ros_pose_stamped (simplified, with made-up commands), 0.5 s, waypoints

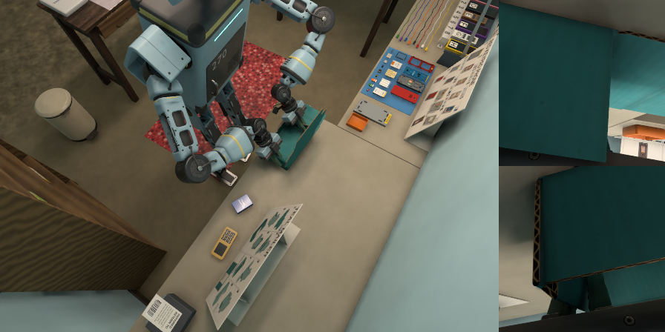R 431 -160 33, 63 -5 -77, 9 100 0, 13. L 447 47 24, 69 -6 -72, 10 99 2, 3. Base. Camera 598 -638 1120, -23 33 -92, 86 52 -3
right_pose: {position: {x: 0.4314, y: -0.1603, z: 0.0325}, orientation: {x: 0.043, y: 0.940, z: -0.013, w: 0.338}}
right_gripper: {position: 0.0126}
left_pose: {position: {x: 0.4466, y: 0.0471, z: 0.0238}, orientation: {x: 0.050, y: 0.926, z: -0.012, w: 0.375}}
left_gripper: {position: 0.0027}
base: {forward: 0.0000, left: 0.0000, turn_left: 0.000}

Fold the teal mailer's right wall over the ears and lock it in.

right_pose: {position: {x: 0.4325, y: -0.1620, z: 0.0285}, orientation: {x: 0.043, y: 0.937, z: -0.014, w: 0.346}}
right_gripper: {position: 0.0000}
left_pose: {position: {x: 0.4455, y: 0.0484, z: 0.0159}, orientation: {x: 0.051, y: 0.923, z: -0.007, w: 0.380}}
left_gripper: {position: 0.0000}
base: {forward: -0.0006, left: -0.0005, turn_left: 0.000}
